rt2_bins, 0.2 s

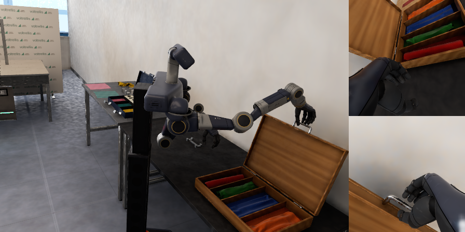R 742 -23 1295, 13 8 -99, 84 51 16, 26, tips 15 26 124, 21 67 125, 4 67 125, -13 68 122, -28 70 109. L 294 152 1030, -1 -1 -100, -84 54 0, 44, tips 15 -17 125, 21 -76 125, 4 -76 125, -12 -77 122, -28 -79 109. Base. Camera 69 -1440 1799, 0 94 -35, 100 4 8

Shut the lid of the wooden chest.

0 128 129 124 128 128 128 186 128 128 128 128 128 128 128 128 128 128 128 128 128 128 128 128 128 128 128 128 128 138 128 128 128 128 128 128 128 128 128 128 128 128 128 128 128 128 128 128
